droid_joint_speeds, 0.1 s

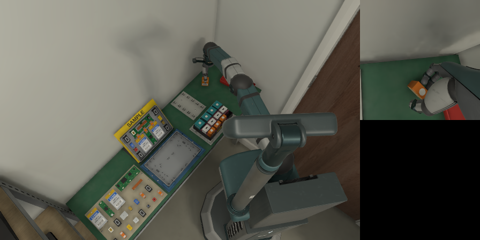R joints -9 78 36 63 20, 711 133 863, -55 12 -83, 81 -14 -56, 27, tips 15 35 125, 23 76 101, 5 78 107. Torso joints 689. Base. Camera -238 381 2134, 49 -4 -87, -16 -99 -5

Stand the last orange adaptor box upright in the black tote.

[0.00, 0.00, 0.00, 0.00, 0.00, 0.72, -0.001, 0.012, 0.000, 0.000, 0.000, 0.000, 0.000, 0.000, 0.000, 0.000, 0.000, 0.000, 0.00]
